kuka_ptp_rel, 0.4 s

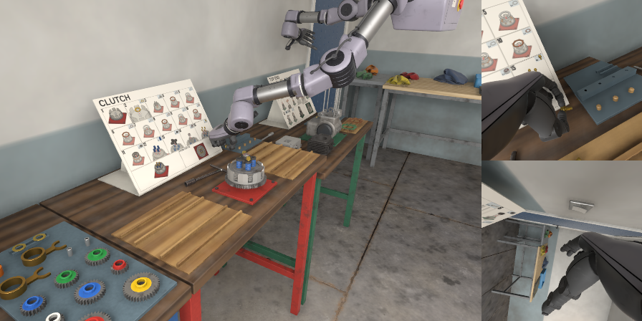R joints 71 -4 17 104 97 -152, 642 -365 338, -59 -67 -45, 68 -71 16, 96, tips 15 -12 123, 26 105 124, 5 106 125, -16 106 122, -40 102 103. L joints 5 43 58 91 -40 -40, 453 556 31, 15 -31 -94, -99 -8 -13, 1, tips 15 -34 108, 22 -55 110, 5 -45 65, -12 -42 58, -27 -39 52. Torso joints 599. Base. Camera -350 1404 492, 60 -70 -40, -75 -66 2

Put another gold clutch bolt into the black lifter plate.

R: PTP_REL {A1 0.32, A2 0.02, A3 -0.69, A4 0.06, A5 -0.09, A6 0.35}
L: PTP_REL {A1 -6.92, A2 2.22, A3 16.94, A4 -28.71, A5 1.27, A6 20.01}
L: GRIP(0.4)
L: SET_thumb({thumb_x 0.3, thumb_y -1.9, thumb_z -0.8})
L: SET_index({index_x 0.0, index_y 1.9, index_z -1.0})
L: SET_middle({middle_x 0.0, middle_y 0.3, middle_z 1.0})
